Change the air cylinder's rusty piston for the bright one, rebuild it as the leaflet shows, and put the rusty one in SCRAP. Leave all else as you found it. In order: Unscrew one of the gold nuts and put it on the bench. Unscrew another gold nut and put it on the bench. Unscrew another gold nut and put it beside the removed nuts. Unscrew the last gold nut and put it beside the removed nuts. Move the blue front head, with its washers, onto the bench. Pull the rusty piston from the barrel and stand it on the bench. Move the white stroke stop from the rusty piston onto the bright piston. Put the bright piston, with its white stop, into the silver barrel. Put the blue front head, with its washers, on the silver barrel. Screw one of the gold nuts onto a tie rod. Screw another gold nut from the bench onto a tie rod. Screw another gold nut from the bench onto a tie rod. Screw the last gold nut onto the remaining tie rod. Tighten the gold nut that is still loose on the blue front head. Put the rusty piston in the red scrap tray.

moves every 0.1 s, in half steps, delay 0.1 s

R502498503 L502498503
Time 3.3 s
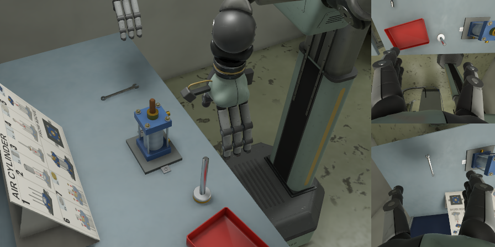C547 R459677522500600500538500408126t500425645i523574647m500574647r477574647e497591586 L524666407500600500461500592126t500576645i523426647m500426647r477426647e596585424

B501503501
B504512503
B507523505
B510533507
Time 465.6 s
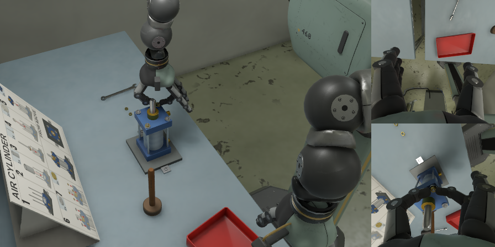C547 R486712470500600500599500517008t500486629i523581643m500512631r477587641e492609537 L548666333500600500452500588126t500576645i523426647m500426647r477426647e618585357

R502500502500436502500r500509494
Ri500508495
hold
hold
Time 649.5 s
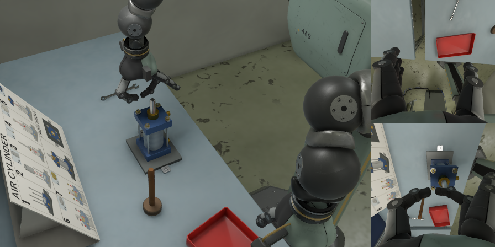C547 R475696459500600500586500551006t500487629i523600632m500511631r477602630e494603528 L547666333500600501452500588126t500576645i523426647m500426647r477426647e618584357

R514496482500536500500i500504497
R512500480500538500500e501502476
R512504480500538500500i500502498e506492473
R511508484500538500500e503498474
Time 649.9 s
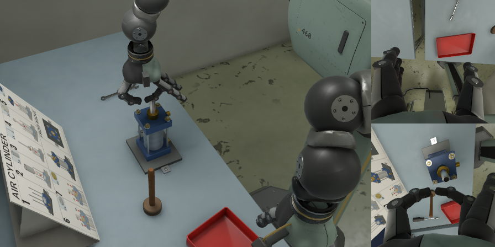C547 R478695454500600500597500525006t500487629i523602629m500511631r477602630e494603524 L548666333500600501452500588126t500576645i523426647m500426647r477426647e618584357

R513514486500536500500e498510479
R511522488500534500500
R508526491500528500500
R505536495498516500500
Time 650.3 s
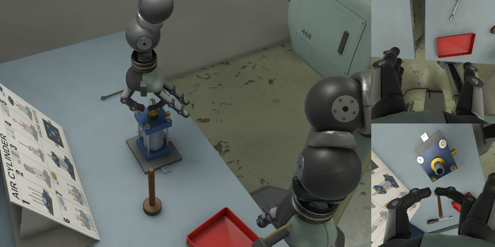C547 R480699450500600500600500498006t500487629i523603629m500511631r477602630e494604520 L548666333500600501452500588126t500576645i523426647m500426647r477426647e618585357

R502540498
R502526502
R504506503500500500500
R504498503
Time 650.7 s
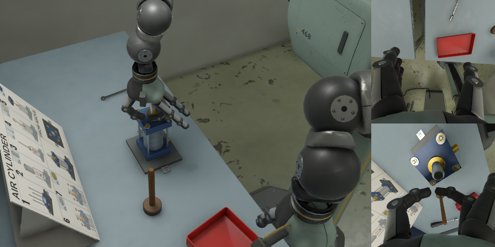C547 R480706449500600499600500494006t500487629i523603629m500511631r477602630e492609519 L547666333500600501452500588126t500576645i523426647m500426647r477426647e618584357

hold
hold
hold
R499512504500498500500
R499524504500494500500
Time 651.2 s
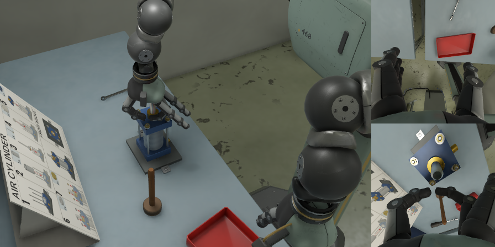C547 R480706449500600500600500493006t500487629i523603629m500511631r477602630e492609519 L548666333500600501452500588126t500576645i523426647m500426647r477426647e618584357

R501526504500494500500
R502520502500496502500
R502512502
hold
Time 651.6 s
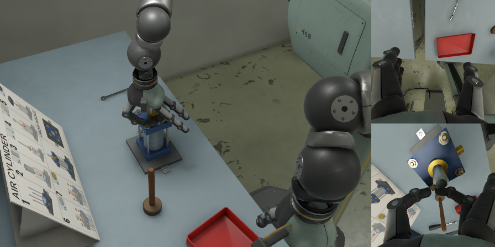C547 R480711449500600500600500497006t500487629i523603629m500511631r477602630e491611518 L548666333500600501452500588126t500576645i523426647m500426647r477426647e618584357

R501498504
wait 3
Rt500504500m500497500
Rt500505500m500495500
Rt500505500m500499500
Rt500502498i500499501m500496497
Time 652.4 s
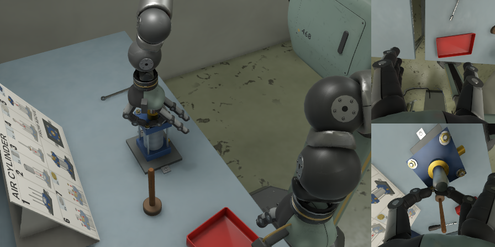C547 R480712450499600500600501497004t500489630i523603629m500511631r477602630e491611518 L548666333500600501452500588126t500576645i523426647m500426647r477426647e618584357

Rt500502497i500495504m500494496r500498502
Ri500494505r500496503
Ri500494505r500496503
Rt500503498i500494505m500494497r500496503
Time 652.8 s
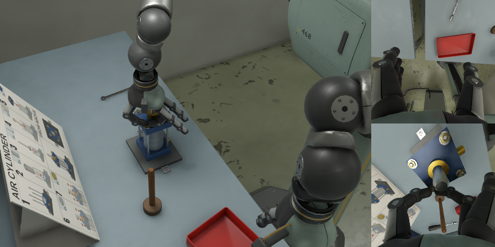C547 R480712450499600500600501497004t500488629i523598633m500510630r477599632e491612518 L548666333500600501452500588126t500576645i523426647m500426647r477426647e618584357

Rt500505497i500494505m500493496r500494505
hold
Ri500498501m500491495r500494504
Rt500506496r500498502
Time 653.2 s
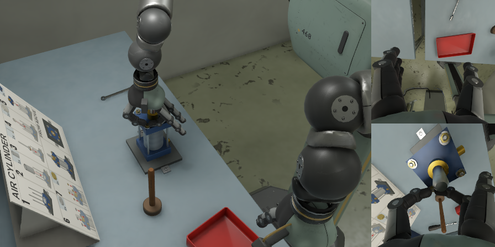C547 R480712450499600500600501497004t500488629i523592638m500510630r477594637e491612518 L548666333500600501452500588126t500576645i523426647m500426647r477426647e618584357

R502500502500514500500t500507496m500490494r500498501
R502500502500538500500i500502499m500489494r500496503
R502498502498554498500e496510499
R502498502498562498500t500508495i500502499m500488493r500496503
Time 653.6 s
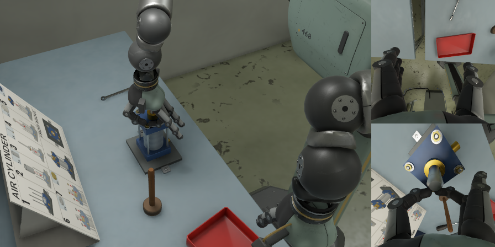C547 R480712450500600500598500479004t500488629i523588640m500510630r477590639e491612518 L548666333500600501452500588126t500576645i523426647m500426647r477426647e618584357

R502500502500562500500r500499500
R502500502500560500500
R502500502500546500500
R502500502500522500500
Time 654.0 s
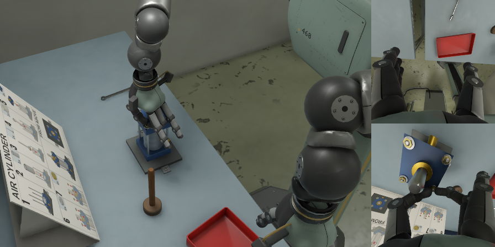C547 R480712450500600500579500438004t500488629i523590640m500510631r477585643e490615519 L548666333500600501452500588126t500576645i523426647m500426647r477426647e618584357

hold
Ri500499501
hold
Rt500504498i500499500m500493497r500503498
Rt500500501i500501499m500499500r500501500
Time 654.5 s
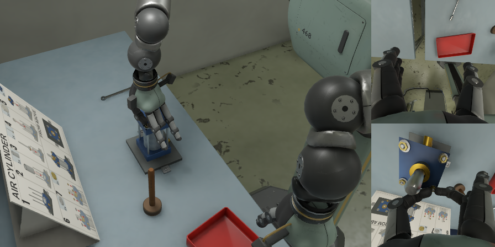C547 R480712450500600500575500434004t500488629i523589640m500510631r477583643e490616519 L548666333500600501452500588126t500576645i523426647m500426647r477426647e618584357

Rt500499500m500501500
hold
Rt500498500m500502500
Rt500498500i500505497m500502500
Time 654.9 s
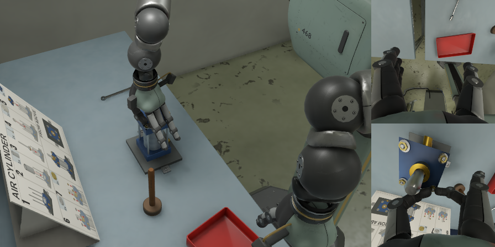C547 R480712450500600500575500434005t500488629i523586642m500510631r477584643e490616519 L548666333500600501452500588126t500576645i523426647m500426647r477426647e618584357

Rt500496500m500503500r500503498
Rt500497500i500508494r500508495
Ri500509494r500511493
Rr500509493
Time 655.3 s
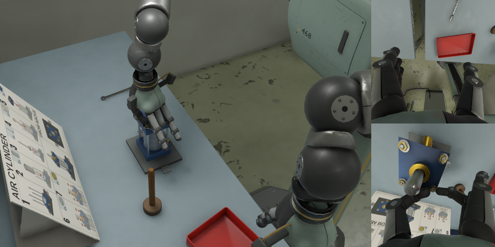C547 R480712450500600500575500434011t500485629i523590639m500513631r477587641e490616519 L548666333500600501452500588126t500576645i523426647m500426647r477426647e618584357

R501490504
R501474504r500504497e507478497
R502456502i500504497r500511491e513458495
R502440502i500504497e517452497
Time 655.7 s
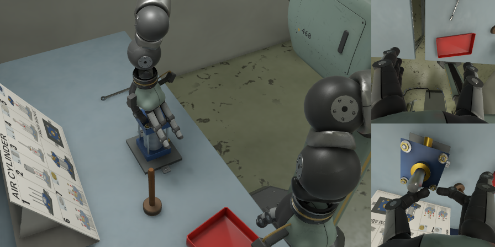C547 R480710450500600500575500434012t500484629i523595636m500514631r477592638e490614519 L548666333500600501452500588126t500576645i523426647m500426647r477426647e618584357

R502434498i500504497r500507494e515458495
R502436488i500504496e520456484
R503444476i500504496e525454468
R505456464e521470459
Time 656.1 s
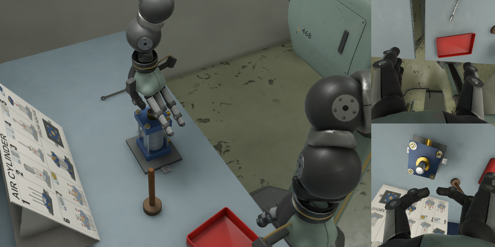C547 R480696448500600499575500434012t500484629i523599633m500514631r477602630e494603519 L548666333500600500452500588126t500576645i523426647m500426647r477426647e618584357

R506470469e513486464
R503486486
hold
hold
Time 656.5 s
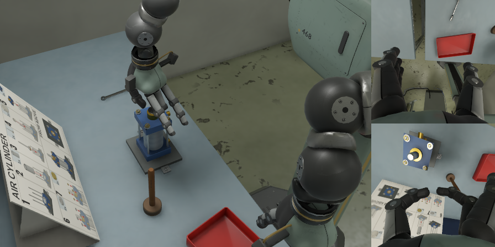C547 R481689442500600500575500434012t500484629i523602629m500514631r477602629e498598513 L548666333500600501452500588126t500576645i523426647m500426647r477426647e618584357

hold
hold
hold
Rt500494506m500507506
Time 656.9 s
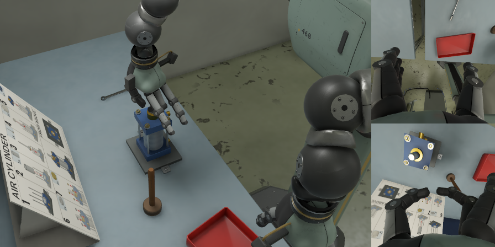C547 R481690442500600500575500434012t500484629i523602629m500514631r477602629e498598513 L548666333500600500452500588126t500576645i523426647m500426647r477426647e618584357

Rt500476517m500525516
Rt500456518m500541517
Rt500450510m500547509
Rt500462500
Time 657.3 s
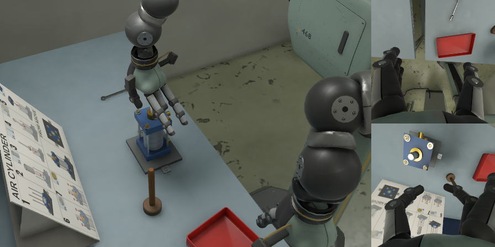C547 R481690442500600500575500434055t500464645i523602629m500537646r477602629e498598513 L548666333500600501452500588126t500576645i523426647m500426647r477426647e618584357

Rm500521497
Rt500489497
hold
hold
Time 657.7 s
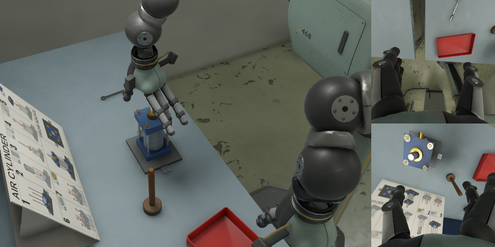C547 R481690442500600500575500434126t500427646i523602629m500572647r477602629e498598513 L548666333500600501452500588126t500576645i523426647m500426647r477426647e618584357

R504506480498500502500t500502500m500498500
R509512457496498501500t500506500m500494500
R510516441493496503500t500509500m500491500
R510520431491494504500t500510500m500490500
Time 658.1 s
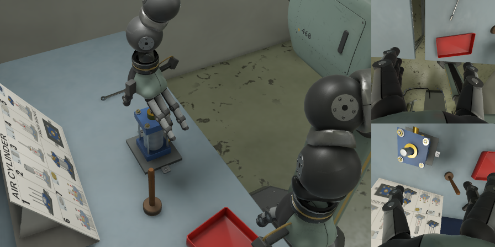C547 R482691437500600498576499434125t500427646i523602629m500571647r477602629e498600509 L548666333500600500452500588126t500576645i523426647m500426647r477426647e618584357

R513522427489494504500t500510499m500490499
R512520429489494504500t500508499m500490499
R511516437489494504500t500506499m500490500
R508514449491496502500t500506499m500490500
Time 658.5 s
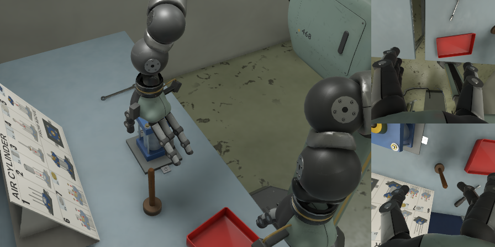C547 R484696421497600491578497438100t500439645i523602629m500557646r477602629e499604498 L548666333500600501452500588126t500576645i523426647m500426647r477426647e618584357

R506512460493496503500t500507500m500489501e511510467
R506510471494496501500t500508500m500488500
R504512482t500508500m500488500
R503514495t500509500m500488500
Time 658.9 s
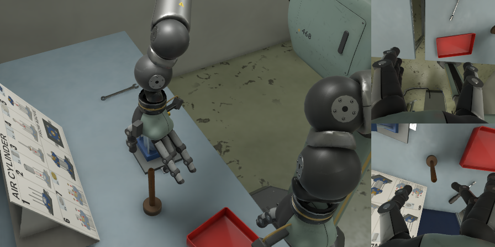C547 R485699411496599486580495441081t500446645i523602629m500545647r477602629e501607492 L548666333500600501452500588126t500576645i523426647m500426647r477426647e618584357

R500508502t500509500m500489500
R501502504t500509500m500489500
Rt500509500m500488500
R502498502t500509500m500495500
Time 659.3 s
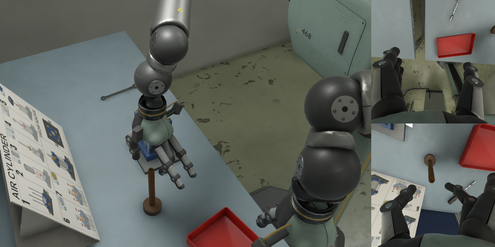C547 R485701409496599486581494441058t500455645i523602629m500531647r477602629e501608491 L548666333500600501452500588126t500576645i523426647m500426647r477426647e618584357

Rt500510500m500495500
Rt500511500m500496500
Rt500512500m500497500
Rt500502500
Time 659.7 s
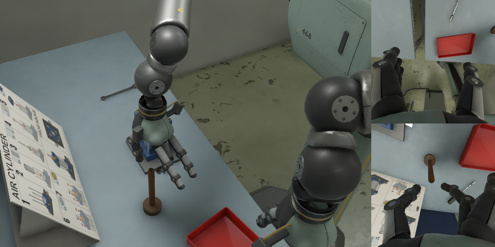C547 R485701409496599486581494441040t500466645i523602629m500523647r477602629e501608491 L548666333500600501452500588126t500576645i523426647m500426647r477426647e618584357

Rt500504499i500499501m500492498r500499501
Rt500501500i500501500m500499500r500500499
R501506504t500505500m500501500
R503528507t500505500r500501499
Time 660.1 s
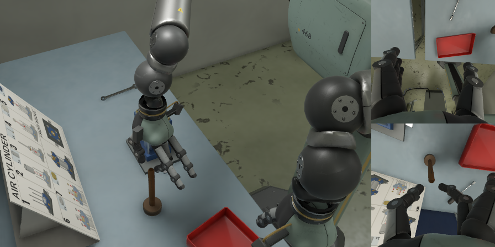C547 R485701409496599486581494441029t500471645i523602629m500518646r477602630e501608491 L548666333500600501452500588126t500576645i523426647m500426647r477426647e618584357

R503546507t500501500m500499500
R503546505t500504499i500497503m500492498r500502498
R501534504t500502500i500499500m500501500r500503497
R501516504
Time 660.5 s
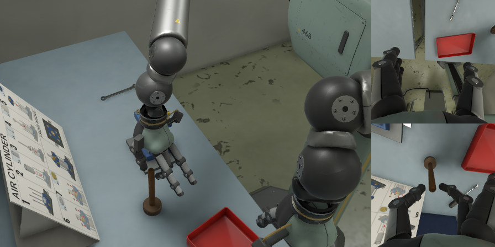C547 R485710410496599486581494441026t500475645i523602629m500518646r477600632e499613490 L548666333500600501452500588126t500576645i523426647m500426647r477426647e618584357

Ri500501499
Ri500502498r500503497
hold
Ri500504496
